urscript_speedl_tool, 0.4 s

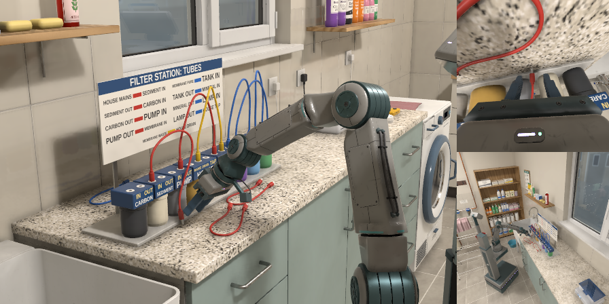R -102 571 1536, -60 76 24, -51 -14 -85, 44. Base. Camera 1523, -1 26 96, 100 2 0

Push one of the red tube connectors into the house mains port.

speedl(in_tool([-0.037, -0.006, 0.070, -0.02, 0.02, 0.02]), a=5)
rq_move(177)
set_base([0.000, 0.000, 0.000])
